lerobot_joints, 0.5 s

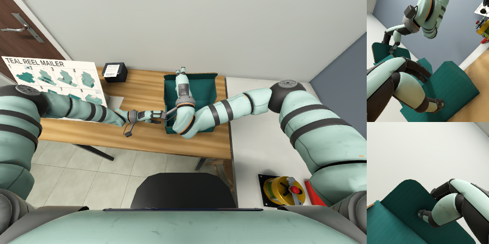R joints 79 29 -91 115 15 -133 149, 506 11 264, 92 4 -38, 38 1 92, 1, tips 13 31 103, 18 45 103, 3 45 103. L joints 77 51 -123 84 31 74 -5, 433 105 64, 10 -78 -62, -3 62 -79, 45, tips 13 -11 104, 19 -68 105, 3 -68 105. Torso joints 252. Base. Head 0 53. Camera 121 0 581, 50 0 -87, 0 -100 0
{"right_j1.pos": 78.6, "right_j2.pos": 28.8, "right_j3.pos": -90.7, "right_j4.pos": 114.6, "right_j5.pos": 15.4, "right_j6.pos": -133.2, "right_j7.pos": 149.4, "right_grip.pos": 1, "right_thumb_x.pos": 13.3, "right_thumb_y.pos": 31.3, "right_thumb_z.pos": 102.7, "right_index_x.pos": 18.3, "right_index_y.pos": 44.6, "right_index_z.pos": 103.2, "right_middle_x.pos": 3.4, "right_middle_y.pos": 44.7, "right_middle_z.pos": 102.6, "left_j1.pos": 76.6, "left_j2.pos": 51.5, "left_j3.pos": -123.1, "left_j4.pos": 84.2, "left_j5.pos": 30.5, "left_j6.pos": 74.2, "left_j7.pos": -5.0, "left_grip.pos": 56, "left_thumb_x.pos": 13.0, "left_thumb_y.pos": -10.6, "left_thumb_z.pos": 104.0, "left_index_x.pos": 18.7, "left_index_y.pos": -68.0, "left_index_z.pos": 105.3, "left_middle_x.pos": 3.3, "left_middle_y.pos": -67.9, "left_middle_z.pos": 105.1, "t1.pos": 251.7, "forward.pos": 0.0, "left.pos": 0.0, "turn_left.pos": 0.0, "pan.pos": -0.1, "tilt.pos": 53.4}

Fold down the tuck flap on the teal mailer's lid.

{"right_j1.pos": 71.3, "right_j2.pos": 27.0, "right_j3.pos": -91.2, "right_j4.pos": 113.3, "right_j5.pos": 4.3, "right_j6.pos": -132.7, "right_j7.pos": 146.9, "right_grip.pos": 0, "right_thumb_x.pos": 15.4, "right_thumb_y.pos": 52.3, "right_thumb_z.pos": 93.6, "right_index_x.pos": 16.9, "right_index_y.pos": 31.6, "right_index_z.pos": 97.9, "right_middle_x.pos": 4.6, "right_middle_y.pos": 36.2, "right_middle_z.pos": 98.2, "left_j1.pos": 76.3, "left_j2.pos": 50.5, "left_j3.pos": -123.7, "left_j4.pos": 83.0, "left_j5.pos": 30.7, "left_j6.pos": 73.2, "left_j7.pos": -4.5, "left_grip.pos": 37, "left_thumb_x.pos": 13.0, "left_thumb_y.pos": -10.5, "left_thumb_z.pos": 104.0, "left_index_x.pos": 16.7, "left_index_y.pos": -44.0, "left_index_z.pos": 100.3, "left_middle_x.pos": 3.2, "left_middle_y.pos": -56.4, "left_middle_z.pos": 104.0, "t1.pos": 250.9, "forward.pos": -0.1, "left.pos": 0.1, "turn_left.pos": 0.0, "pan.pos": -0.1, "tilt.pos": 53.4}
